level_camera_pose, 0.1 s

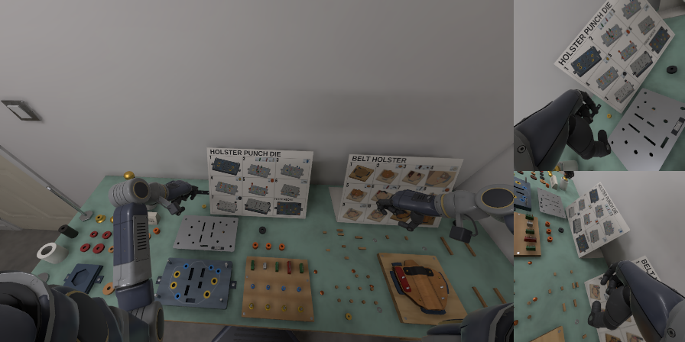R 412 538 282, 0 100 0, -67 0 74, 20, tips 17 22 107, 17 71 108, 6 43 74, -9 40 66, -21 39 59. L -249 595 371, 0 100 0, -45 0 -89, 21, tips 17 -22 107, 17 -71 108, 7 -44 75, -10 -40 66, -21 -39 59. Base. Head 3 48. Camera 769, 0 74 67, 100 0 0
R603635321500600500433500574020t500500500i500500500m500500500r500500500l500500500 L438649343500600500455500411021t500500500i500500500m500500500r500500500l500500500 B500500500 E500500

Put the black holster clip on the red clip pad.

L437653350500600500460500408020t500499500l501500500 E501500
